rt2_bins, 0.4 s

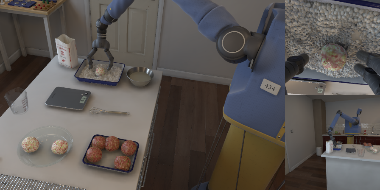R 9 -1027 963, 37 21 -90, -51 86 0, 94, tips 0 -59 176, 15 57 178, -15 57 179. Base. Camera 1088 -60 1890, -67 -40 -62, -55 83 6

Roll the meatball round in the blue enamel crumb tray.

0 129 129 134 108 161 109 97 128 128 128 128 128 128 128 128 128 128 128 128
